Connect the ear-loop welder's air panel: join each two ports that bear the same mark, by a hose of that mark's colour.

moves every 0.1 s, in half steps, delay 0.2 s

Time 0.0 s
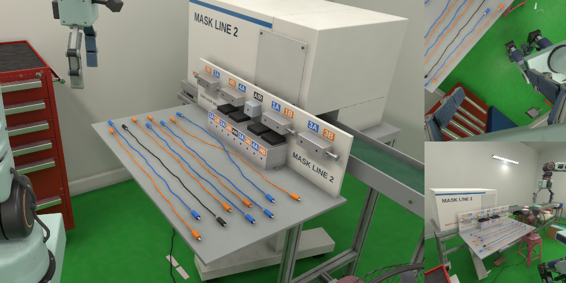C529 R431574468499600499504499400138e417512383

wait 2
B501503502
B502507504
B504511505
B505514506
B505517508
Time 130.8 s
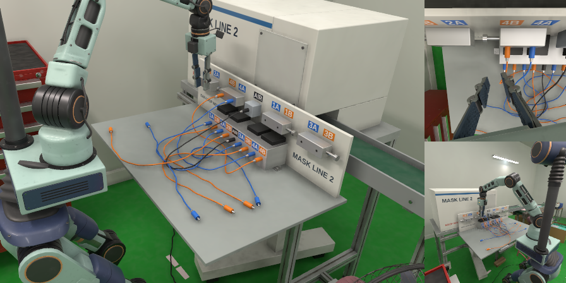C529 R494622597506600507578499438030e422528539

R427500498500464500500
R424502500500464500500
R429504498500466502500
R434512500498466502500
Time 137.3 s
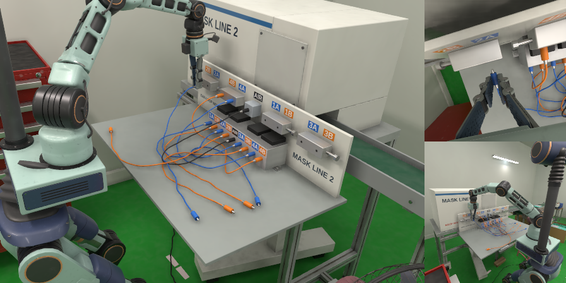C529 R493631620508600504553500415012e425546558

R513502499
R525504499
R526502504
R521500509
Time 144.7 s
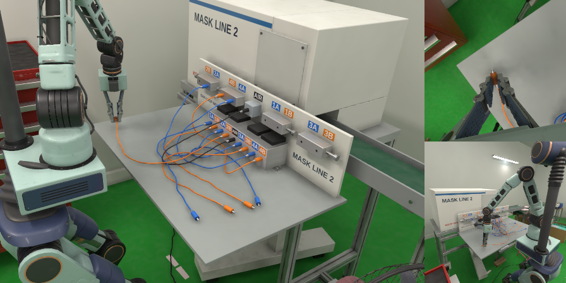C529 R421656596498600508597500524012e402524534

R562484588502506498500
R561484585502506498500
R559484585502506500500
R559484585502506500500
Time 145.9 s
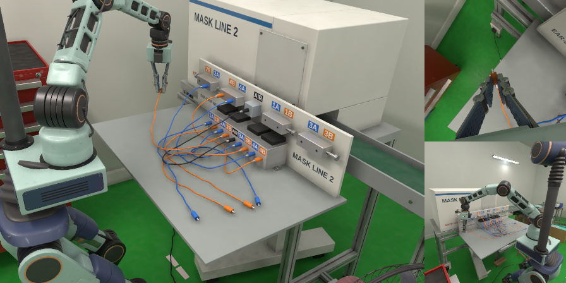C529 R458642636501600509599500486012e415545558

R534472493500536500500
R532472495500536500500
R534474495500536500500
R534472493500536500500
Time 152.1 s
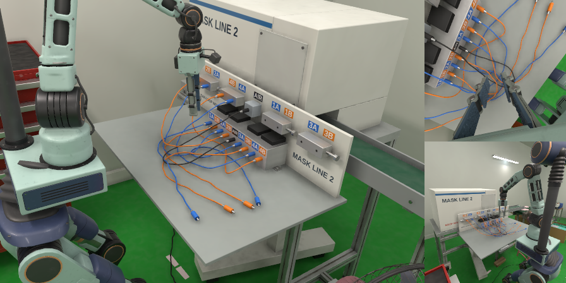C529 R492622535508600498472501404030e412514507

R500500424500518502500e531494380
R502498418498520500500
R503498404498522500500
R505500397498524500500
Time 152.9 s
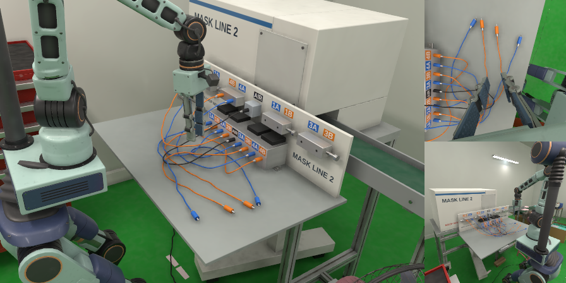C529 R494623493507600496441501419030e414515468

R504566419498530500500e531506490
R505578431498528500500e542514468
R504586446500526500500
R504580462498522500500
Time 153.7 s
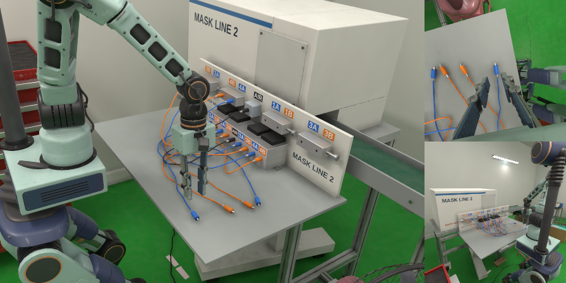C529 R494650467504600493416500445030e428521457

hold
hold
R500516500500506500500
R500534498500512500500
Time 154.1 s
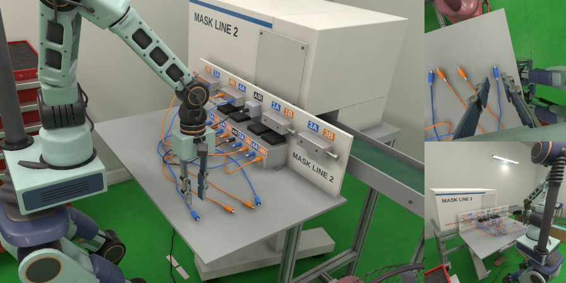C529 R494652466505600493416500446030e429521456

R500544498500512500500
R498546498500510500500
R498540500
R500528500
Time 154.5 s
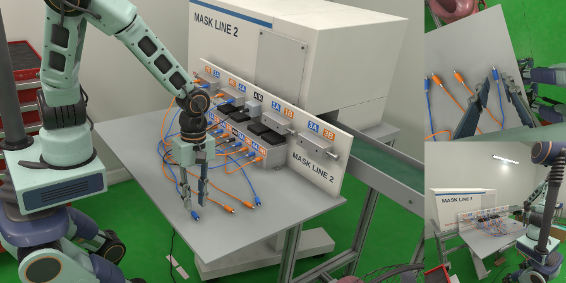C529 R494659466504600493412500453030e436525453

R500514500e510508490
hold
hold
R500500500500500500470
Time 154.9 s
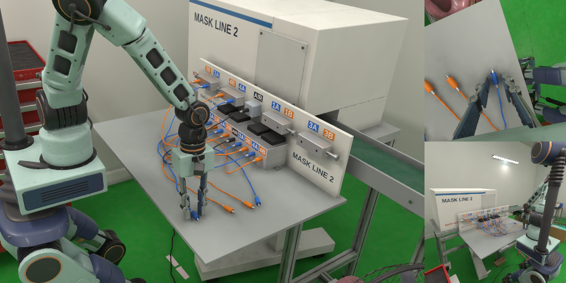C529 R494665466504600493411500454030e439527451

hold
hold
hold
hold
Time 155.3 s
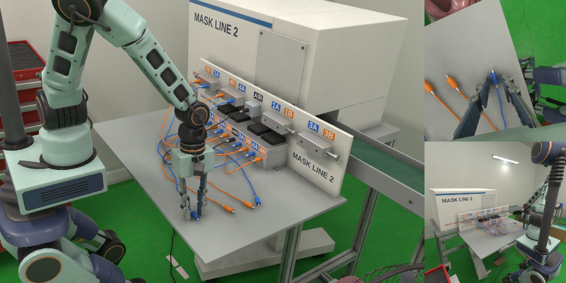C529 R494665466504600493411500454019e439527451

hold
hold
hold
hold
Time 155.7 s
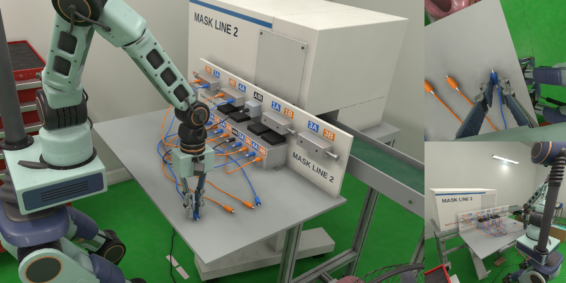C529 R494665466504600493411500454012e439527451

hold
R502474500500494500500
R505448505500488500500
R512434519500478500500
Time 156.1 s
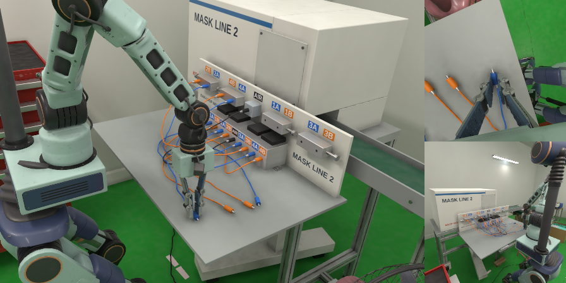C529 R494663466504600493412500452012e438526452

R523430536500468500500
R529432545500464500500
R532438550500464500500
R534440551500462502500
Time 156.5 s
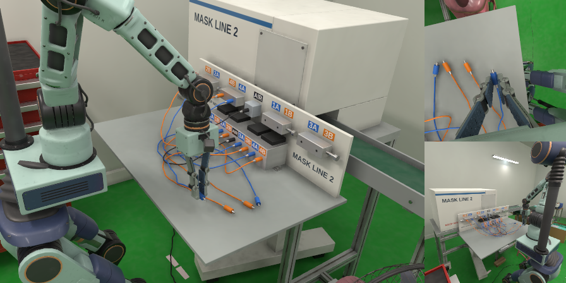C529 R499648472506600493424500435012e430522455

R534440551500462502500
R533446553502464500500
R533450554502464500500
R534458557500464500500
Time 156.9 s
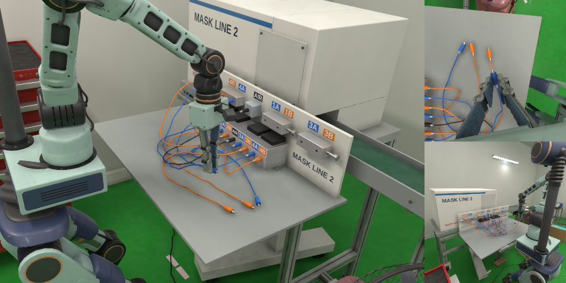C529 R506635483507600495445500416012e431522455

R536466559500464500500
R537474564500462500500
R539482566500462498500
R540492570502464498500
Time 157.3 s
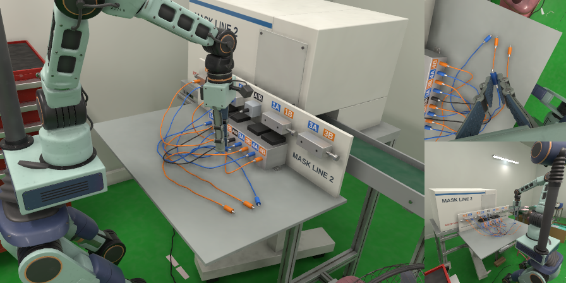C529 R514626496508600497471499404012e439525455

R539498572502464500500
R541502573500464500500
R541502575500464498500
R539502574500464498500
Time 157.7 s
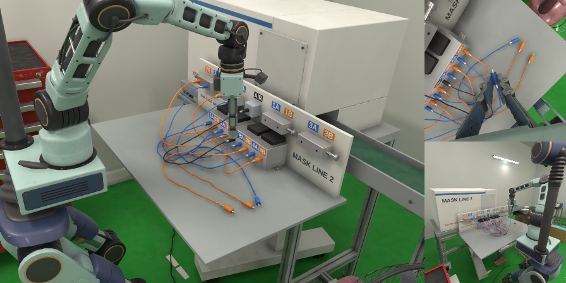C529 R523626512508600500499500400012e454532457

R539502572500462498500
R541504575500462498500
R539506572500464498500
R538512568500466498500
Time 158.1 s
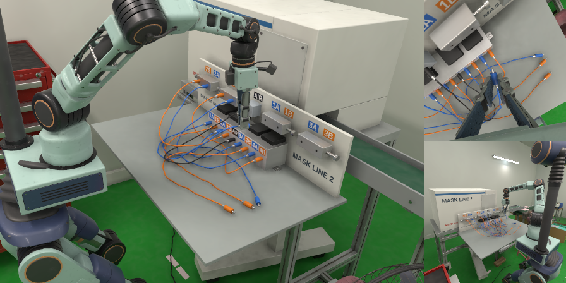C529 R531626526508600502524500403012e464538462

R536518561500468498500
R528520549502474500500
R519516533502482500500
R511508515500490498500
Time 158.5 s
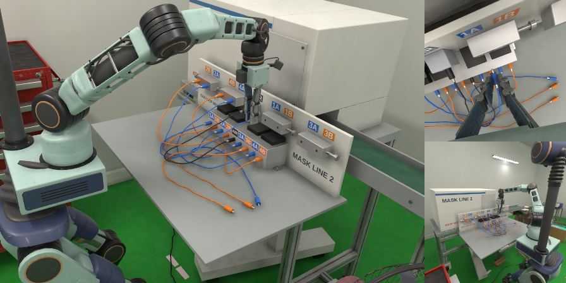C529 R539630542507600504549500413012e478549473

hold
hold
hold
R512504503
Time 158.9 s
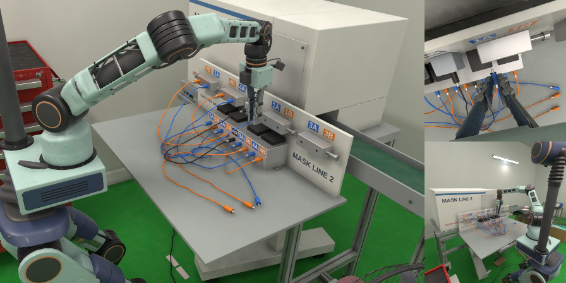C529 R541631544507600504553500415012e480551474

R523506505
R523506507
R518502510
R522498513501500496500
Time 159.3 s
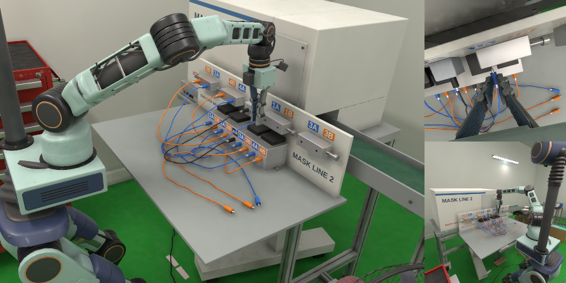C529 R544632545507600504553500415012e481552475

R527496516503500495500
R533494520506500493500
R538494523507500489500
R534494520
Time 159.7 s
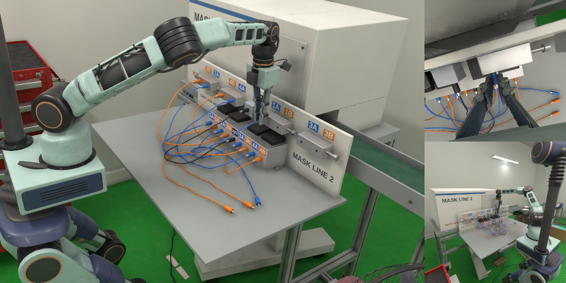C529 R547632547506600504553500415012e484556479

R531494519
R520494513506502493500
R509496504503502495500
R498498500503502497500
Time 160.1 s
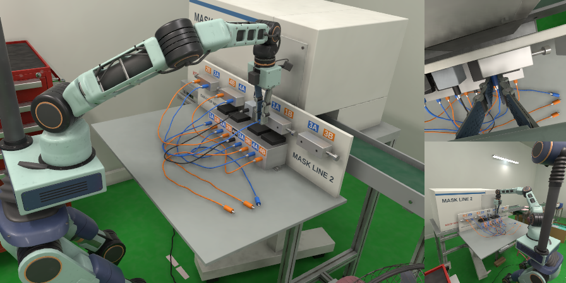C529 R548632547506600504554500416012e484556480

R491500494500500498500
R491500494500500500500
hold
hold
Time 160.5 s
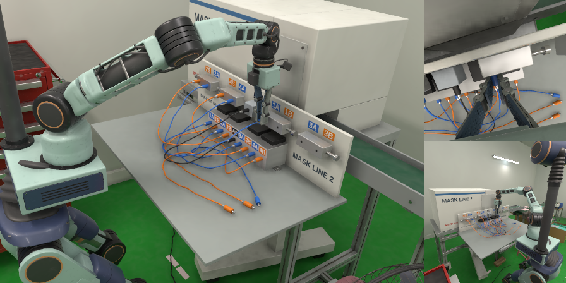C529 R547632547508600505553500416012e483554478

R491500494497500503518
hold
hold
hold
hold
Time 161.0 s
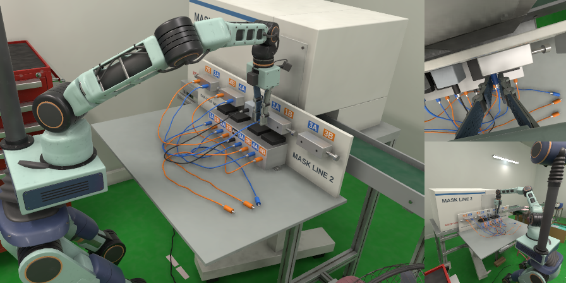C529 R546632546507600504553500415025e483554478

hold
R498486500500502500500
R495464497502504498500
R489454477502512498500
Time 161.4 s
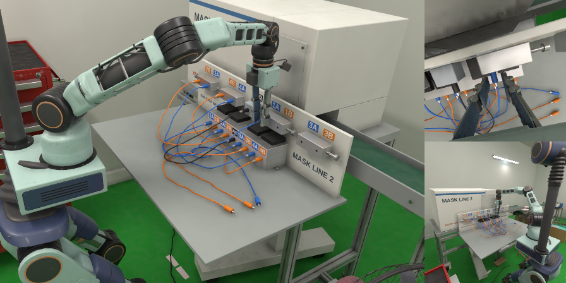C529 R546632546507600504553500415030e483554478

R485462447500524500500
R484476427500534500500
R483490418500536500500
R484496416500536502500
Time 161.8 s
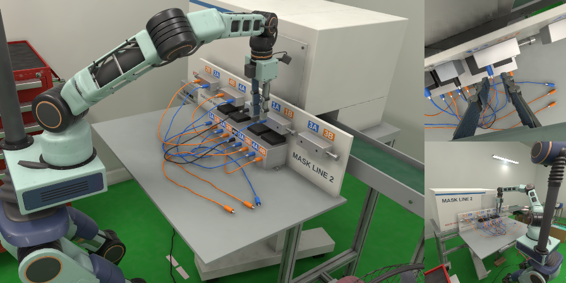C529 R544623538508600504541500409030e476547471

R484500416500536502500
R484500415500538500500
R484498416500536500500
R483500418500536502500
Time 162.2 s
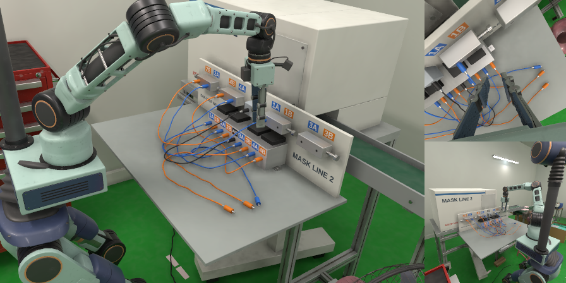C529 R540623520509600501514500401030e466540461

R485504421500536502500
R486512423500536502500
R487520429500536502500
R487532438498536500500
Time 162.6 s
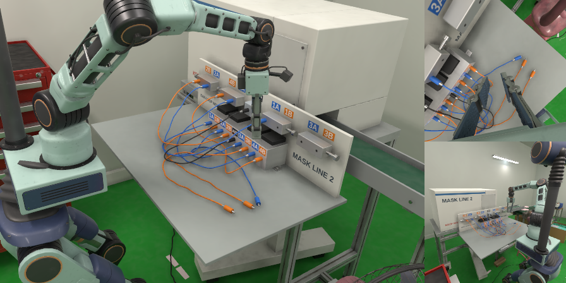C529 R536623502509600499486501401030e458536454

R490542444498536500500
R490552451500536500500
R493562457500536500500
R494570464500536500500
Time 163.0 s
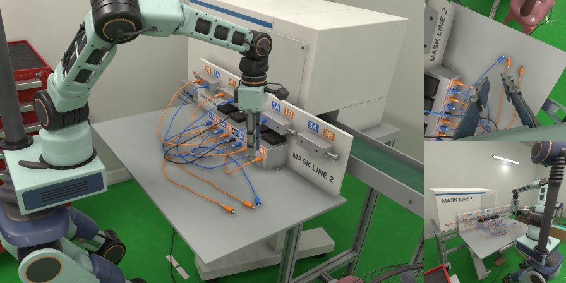C529 R534631489508600497459500409030e454535451

R495574468500534500500
R494566474500530500500
R496548481500522500500
R498528489500514500500
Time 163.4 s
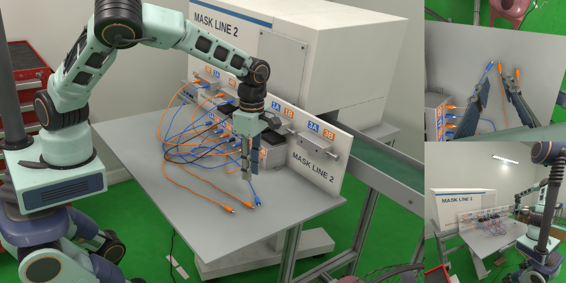C529 R532645481507600495439500421030e456537450

R499512496
hold
hold
hold
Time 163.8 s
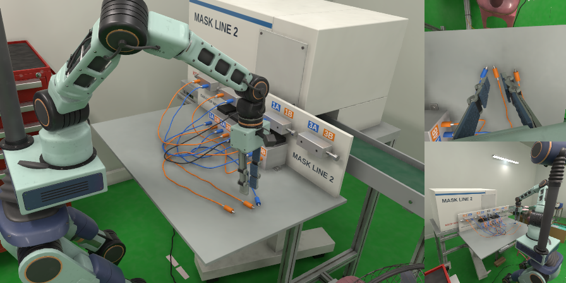C529 R532652479506600494430500428030e458539449

R496518499
R492538498500498500500
R490550498
R493550496
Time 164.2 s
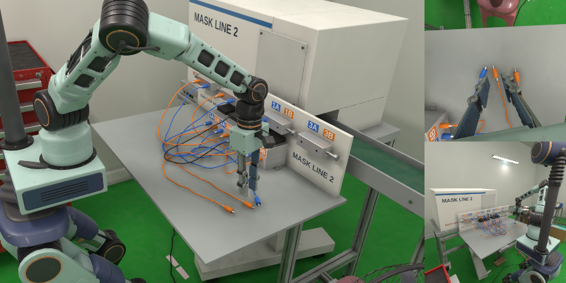C529 R531656479506600494431500428030e459540449

R499540496
R505526495
R505512497
hold
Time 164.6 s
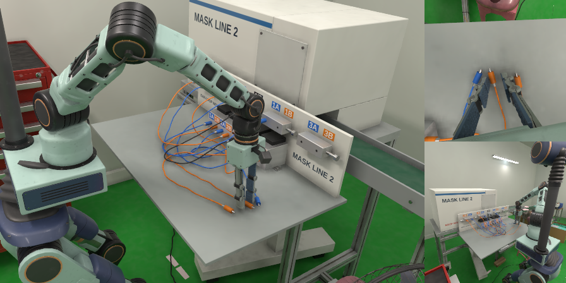C529 R530664478506600495431500428030e462543448

hold
R500500498498500500470
hold
hold
hold
